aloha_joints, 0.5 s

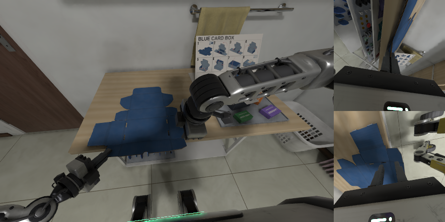R joints 93 39 -101 134 74 -78 8, 325 -90 120, 19 8 -98, -98 1 -19, 30. L joints 38 79 -109 129 -76 -44 47, 312 208 23, 81 -47 -35, 40 0 92, 2. Torso joints 363. Base. Head -6 49. Camera 117 -8 473, 66 -6 -75, -10 -100 0
[0.659, 1.380, -1.907, 2.252, -1.320, -0.776, 0.823, 0.02, 1.626, 0.676, -1.759, 2.345, 1.290, -1.370, 0.132, 0.27, 0.363, 0.000, 0.000, 0.000, -0.099, 0.852]

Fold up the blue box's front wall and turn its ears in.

[0.892, 1.501, -1.829, 2.394, -0.351, -0.423, 0.264, 0.00, 1.626, 0.676, -1.759, 2.344, 1.291, -1.370, 0.131, 0.27, 0.363, 0.000, 0.000, 0.000, -0.098, 0.851]
